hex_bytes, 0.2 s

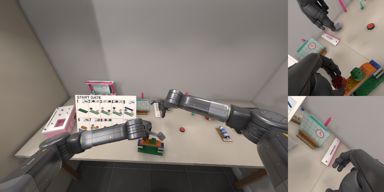R 117 492 475, 0 100 0, -5 0 100, 48, tips 15 15 124, 24 78 125, 6 78 125, -10 41 66, -22 40 59. L 12 536 334, -1 100 0, -32 0 -95, 26, tips 15 -26 124, 24 -67 125, 6 -67 125, -10 -42 58, -21 -40 53. Base. Camera 1484, 0 60 80, 100 0 0

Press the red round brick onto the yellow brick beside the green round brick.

8008008008008008007EE80080080080080080080080080080080080080080080083D7E682780C7FE838E14800800800800800800800800800800800800800800800800800800
